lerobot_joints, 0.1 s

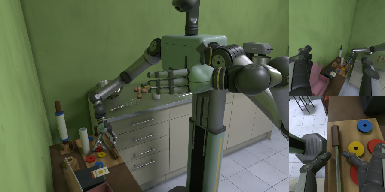R joints 24 50 -41 86 -66 1 103, 459 -220 38, 2 61 -80, 100 -3 0, 28, tips 0 -24 145, 23 99 133, 0 22 147, -23 99 133. L joints -5 54 50 127 -64 38 167, 432 284 570, 46 -88 -7, -89 -46 0, 126, tips 0 76 145, 23 -74 147, 0 -74 147, -23 -74 147. Torso joints 874. Base. Camera 788 753 728, -48 -80 -35, -85 53 -4
{"right_j1.pos": 24.0, "right_j2.pos": 49.9, "right_j3.pos": -41.5, "right_j4.pos": 86.2, "right_j5.pos": -66.1, "right_j6.pos": 0.9, "right_j7.pos": 102.9, "right_grip.pos": 22, "right_thumb_x.pos": 0.0, "right_thumb_y.pos": -23.7, "right_thumb_z.pos": 144.8, "right_index_x.pos": 23.0, "right_index_y.pos": 98.8, "right_index_z.pos": 132.5, "right_middle_x.pos": 0.0, "right_middle_y.pos": 21.7, "right_middle_z.pos": 146.7, "right_ring_x.pos": -23.0, "right_ring_y.pos": 98.8, "right_ring_z.pos": 132.5, "left_j1.pos": -5.5, "left_j2.pos": 54.0, "left_j3.pos": 49.6, "left_j4.pos": 127.4, "left_j5.pos": -64.3, "left_j6.pos": 38.4, "left_j7.pos": 167.2, "left_grip.pos": 100, "left_thumb_x.pos": 0.0, "left_thumb_y.pos": 75.8, "left_thumb_z.pos": 144.9, "left_index_x.pos": 23.0, "left_index_y.pos": -74.1, "left_index_z.pos": 146.5, "left_middle_x.pos": 0.0, "left_middle_y.pos": -74.1, "left_middle_z.pos": 146.5, "left_ring_x.pos": -23.0, "left_ring_y.pos": -74.1, "left_ring_z.pos": 146.5, "t1.pos": 874.3, "forward.pos": 0.0, "left.pos": 0.0, "turn_left.pos": 0.0}

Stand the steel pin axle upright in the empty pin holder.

{"right_j1.pos": 23.7, "right_j2.pos": 49.6, "right_j3.pos": -41.7, "right_j4.pos": 85.7, "right_j5.pos": -65.7, "right_j6.pos": 0.8, "right_j7.pos": 102.3, "right_grip.pos": 22, "right_thumb_x.pos": 0.0, "right_thumb_y.pos": -23.3, "right_thumb_z.pos": 144.9, "right_index_x.pos": 23.0, "right_index_y.pos": 102.7, "right_index_z.pos": 128.6, "right_middle_x.pos": 0.0, "right_middle_y.pos": 21.6, "right_middle_z.pos": 146.2, "right_ring_x.pos": -23.0, "right_ring_y.pos": 102.7, "right_ring_z.pos": 128.6, "left_j1.pos": -5.5, "left_j2.pos": 54.0, "left_j3.pos": 49.6, "left_j4.pos": 127.4, "left_j5.pos": -64.3, "left_j6.pos": 38.4, "left_j7.pos": 167.2, "left_grip.pos": 100, "left_thumb_x.pos": 0.0, "left_thumb_y.pos": 75.8, "left_thumb_z.pos": 144.9, "left_index_x.pos": 23.0, "left_index_y.pos": -74.1, "left_index_z.pos": 146.5, "left_middle_x.pos": 0.0, "left_middle_y.pos": -74.1, "left_middle_z.pos": 146.5, "left_ring_x.pos": -23.0, "left_ring_y.pos": -74.1, "left_ring_z.pos": 146.5, "t1.pos": 874.3, "forward.pos": 0.0, "left.pos": 0.0, "turn_left.pos": 0.0}
